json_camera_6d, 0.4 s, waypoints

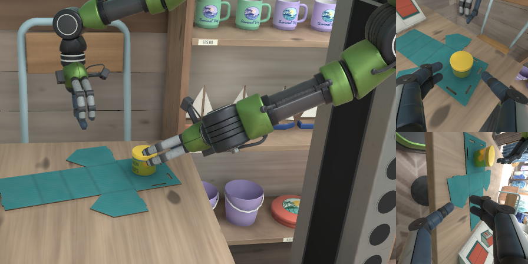R -270 -32 1334, 27 90 -33, 34 -41 -85, 28, tips 0 -23 145, 12 22 146, -12 22 146. L -75 40 1212, -74 29 61, 55 -25 80, 71, tips 0 44 145, 12 -43 147, -12 -44 147. Base. Camera 1384, 8 -90 -43
{"right": {"position": [-0.270, -0.032, 1.334], "rotation": [0.903, -0.117, 0.414, 0.335, -0.410, -0.848], "gripper": 0.028, "thumb": [0.000, -0.023, 0.145], "index": [0.012, 0.022, 0.146], "middle": [-0.012, 0.022, 0.146]}, "left": {"position": [-0.075, 0.040, 1.212], "rotation": [-0.379, -0.925, -0.024, 0.553, -0.247, 0.796], "gripper": 0.071, "thumb": [0.000, 0.044, 0.145], "index": [0.012, -0.043, 0.147], "middle": [-0.012, -0.044, 0.147]}, "base": [0.000, 0.000, 0.000]}

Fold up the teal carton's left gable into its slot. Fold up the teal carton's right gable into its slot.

{"right": {"position": [-0.267, -0.018, 1.332], "rotation": [0.903, -0.117, 0.413, 0.335, -0.410, -0.848], "gripper": 0.028, "thumb": [0.000, -0.023, 0.146], "index": [0.012, 0.022, 0.146], "middle": [-0.012, 0.022, 0.146]}, "left": {"position": [-0.089, 0.063, 1.172], "rotation": [0.016, -0.960, 0.279, 0.734, 0.201, 0.649], "gripper": 0.035, "thumb": [0.000, 0.025, 0.145], "index": [0.012, -0.024, 0.147], "middle": [-0.012, -0.024, 0.147]}, "base": [0.000, 0.000, 0.000]}
